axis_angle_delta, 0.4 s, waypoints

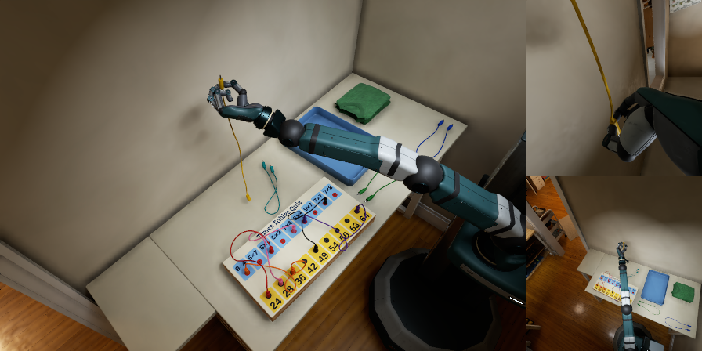R 353 -797 542, -29 -77 57, 95 -32 5, 1, tips 18 35 106, 19 57 108, 6 45 62. Base. Camera 816 -186 1098, -42 -44 -79, -65 76 -8

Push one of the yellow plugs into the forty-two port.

position: 0.1 -0.3 -0.5; rotation: -0.17 0.52 0.84 0.1; gripper: 0.0; thumb: 0.0 0.7 -0.3; index: 0.1 -0.9 -0.5; middle: 0.0 0.0 0.0
